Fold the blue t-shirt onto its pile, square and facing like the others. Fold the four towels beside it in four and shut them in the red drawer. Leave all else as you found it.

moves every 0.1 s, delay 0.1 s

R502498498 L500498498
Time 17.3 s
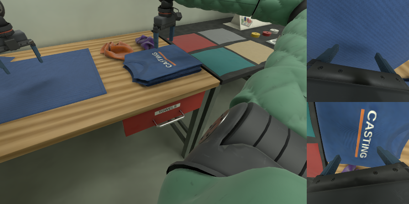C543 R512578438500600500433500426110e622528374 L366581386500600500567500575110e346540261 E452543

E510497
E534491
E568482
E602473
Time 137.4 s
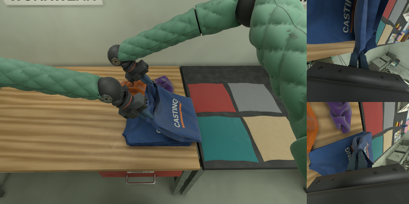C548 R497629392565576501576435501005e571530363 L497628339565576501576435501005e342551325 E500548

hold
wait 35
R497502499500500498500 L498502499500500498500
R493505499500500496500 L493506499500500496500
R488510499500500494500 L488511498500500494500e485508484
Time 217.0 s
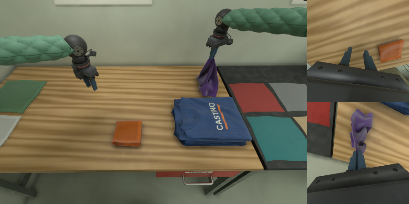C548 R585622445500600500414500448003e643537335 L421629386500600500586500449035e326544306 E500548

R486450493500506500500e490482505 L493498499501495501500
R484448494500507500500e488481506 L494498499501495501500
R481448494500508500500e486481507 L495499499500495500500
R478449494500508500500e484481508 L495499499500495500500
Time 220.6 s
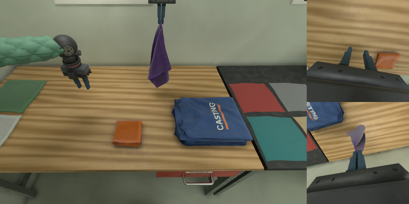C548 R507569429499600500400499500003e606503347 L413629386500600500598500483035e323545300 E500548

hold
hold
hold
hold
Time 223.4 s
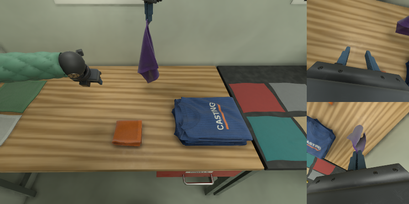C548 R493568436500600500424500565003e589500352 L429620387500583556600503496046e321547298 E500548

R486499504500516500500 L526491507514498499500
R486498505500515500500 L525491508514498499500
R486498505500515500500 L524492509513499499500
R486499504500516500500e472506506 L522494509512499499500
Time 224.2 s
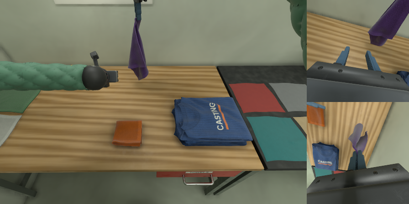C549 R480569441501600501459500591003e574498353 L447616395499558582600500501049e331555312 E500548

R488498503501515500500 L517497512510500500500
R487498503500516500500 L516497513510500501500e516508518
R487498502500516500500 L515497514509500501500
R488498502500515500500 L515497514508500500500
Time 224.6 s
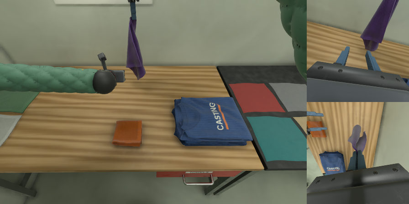C549 R475568443500600500481500598003e567498354 L454615400499546589600500501049e337559319 E500548

R492498501501512500500 L512498511506500500500
R494498500501508500500 L508498508504500500500
R498498499500505500500
L502498500
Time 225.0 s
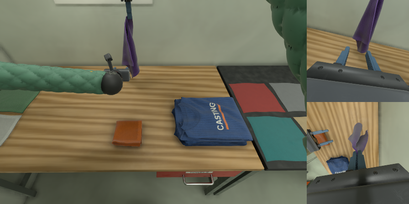C549 R470568444501600501498499600003e562498354 L459615405499538592600500501049e342561324 E500548

hold
hold
hold
hold
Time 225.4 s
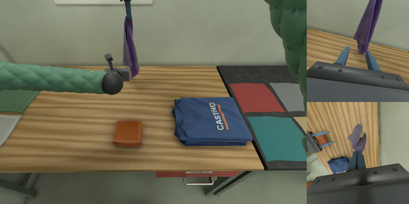C549 R470568444501600500500500600003e561499354 L459615406499538593600500501049e342561324 E500548

L502499499
R502499498
hold
L502498499
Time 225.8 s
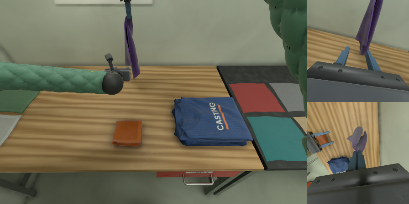C549 R470569444501600500500500600003e561499354 L459615406499538593600500501049e342561324 E500548

hold
R502498499
hold
L501498498
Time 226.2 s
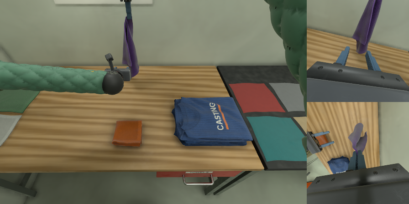C549 R470569444501600500500500600003e561499354 L459615406499538593600500501049e342561324 E500548

hold
hold
hold
hold
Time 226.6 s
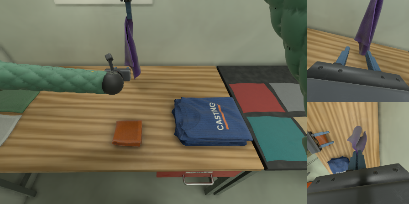C549 R470569444501600500500500600003e562499354 L459615406499538593600500501049e342561324 E500548

hold
hold
hold
hold
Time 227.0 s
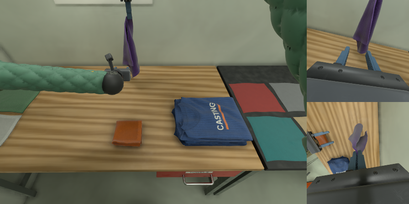C549 R470569444501600500500500600003e562499354 L459615406499538593600500501049e342561324 E500548

hold
hold
hold
hold
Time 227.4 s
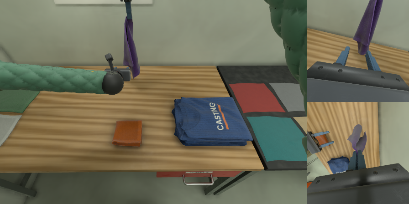C549 R470569444501600500500500600003e562499354 L459615406499538593600500501049e342561324 E500548

hold
hold
hold
hold
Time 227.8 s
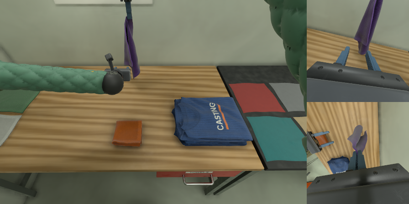C549 R470569444501600500500500600003e562499354 L459615406499538593600500501049e342561324 E500548

hold
hold
hold
hold
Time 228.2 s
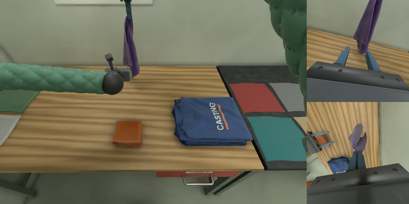C549 R470569444501600500500500600003e562499354 L459615406499538593600500501049e342561324 E500548

hold
hold
hold
hold
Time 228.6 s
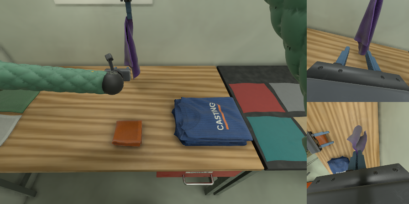C549 R470569444501600500500500600003e562499354 L459615406499538593600500501049e342561324 E500548

hold
hold
hold
hold
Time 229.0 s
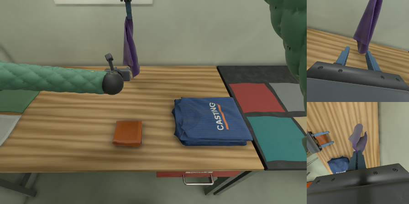C549 R470569444501600500500500600003e562499354 L459615406499538593600500501049e342561324 E500548

hold
hold
hold
hold
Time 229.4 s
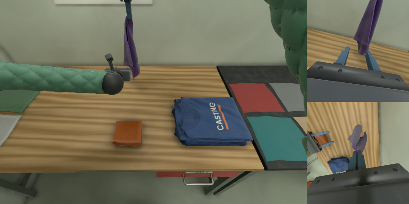C549 R470569444501600500500500600003e562499354 L459615406499538593600500501049e342561324 E500548

hold
hold
hold
hold
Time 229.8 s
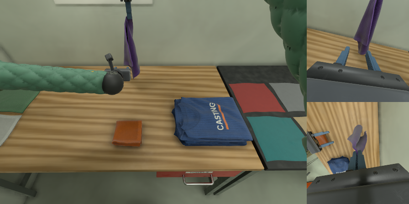C549 R470569444501600500500500600003e562499354 L459615406499538593600500501049e342561324 E500548

hold
hold
hold
hold
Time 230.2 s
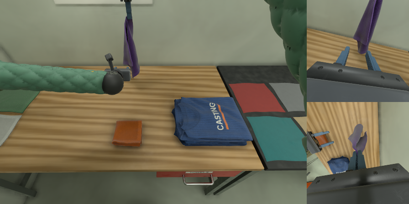C549 R470569444501600500500500600003e562499354 L459615406499538593600500501049e342561324 E500548

hold
hold
hold
hold
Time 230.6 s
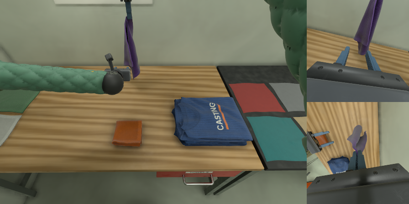C549 R470569444501600500500500600003e562499354 L459615406499538593600500501049e342561324 E500548

L507499502500496500500
L514499505499491500497
L521501510499486500500e538508534
L523502513499483501500e547509538
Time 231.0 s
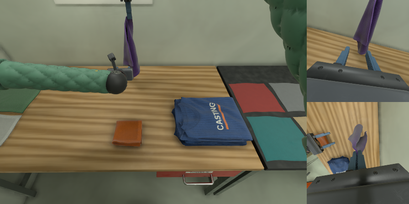C548 R470569444501600500500500600003e562499355 L462615407494538592600500507049e347563328 E500548

L521502515500484501500e545512533
L516502515501486500500e540513526
L510503515502489500500e529512518
L507504515501492501496e524509514
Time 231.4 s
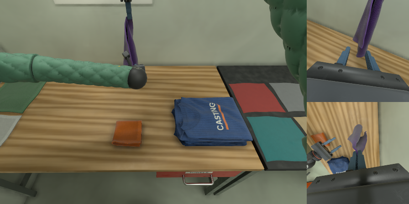C549 R470569444501600500500500600003e561499354 L469616413474539589596500528046e363566341 E500548

L503505517e515507508
L500505519e508505504
L496507521e505505502
L494508521e503505501
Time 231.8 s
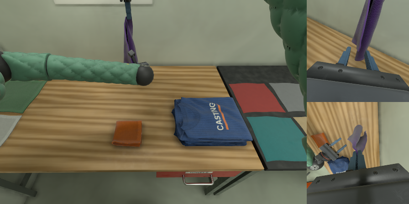C549 R470569443501600500500500600003e561499354 L470619421467538587594501535042e369568345 E500548

L494507517e501505500
L494504512501500500497
L497501505
hold
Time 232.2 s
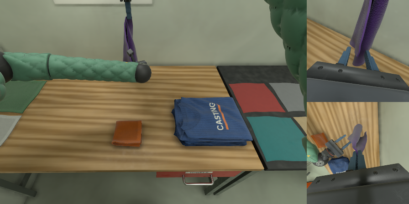C549 R470569443501600500500500600003e561499354 L467623428467537587594501535042e369569344 E500548

hold
L501499499
L501499499
hold
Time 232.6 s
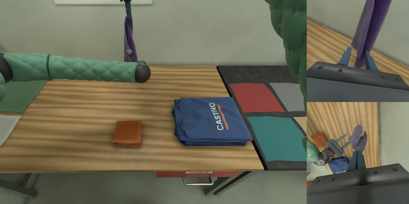C549 R470569443501600500500500600003e561499354 L467623429467537587594500535039e369569344 E500548

hold
hold
hold
hold
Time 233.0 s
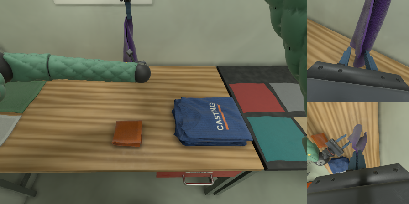C549 R470569443501600500500500600003e561499354 L467623429467537587594500535039e369569344 E500548

hold
hold
hold
L501498499500500500483
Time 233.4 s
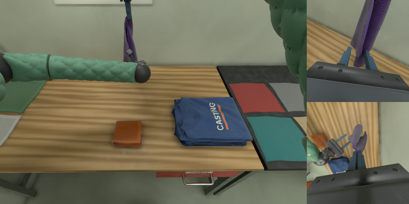C549 R470569443501600500500500600003e561499354 L467623429467537587594500535039e369569344 E500548

hold
hold
hold
L501498499500500500488
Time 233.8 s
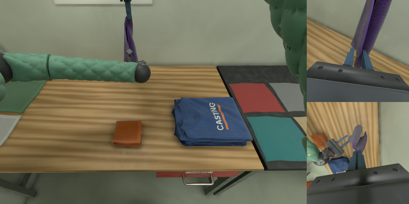C549 R470569443501600500500500600003e561499354 L467623429467537587594500535022e369569344 E500548

hold
L501498499500500500496
hold
hold
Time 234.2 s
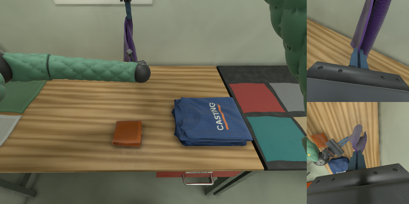C549 R470569443501600500500500600003e561499354 L467623429467537587594500535004e369569344 E500548

hold
hold
hold
hold
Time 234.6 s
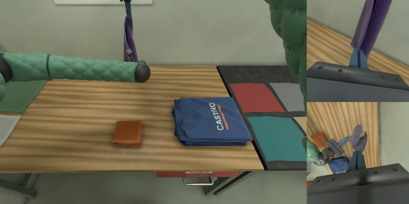C549 R470569443501600500500500600003e561499354 L467623429467537587594500535004e369569344 E500548

hold
hold
hold
hold
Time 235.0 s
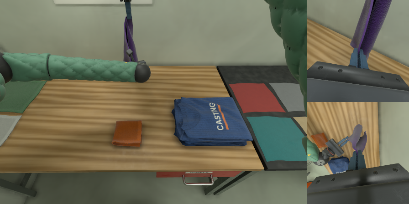C549 R470569443501600500500500600003e561499354 L467623429467537587594500535004e369569344 E500548

hold
hold
hold
hold
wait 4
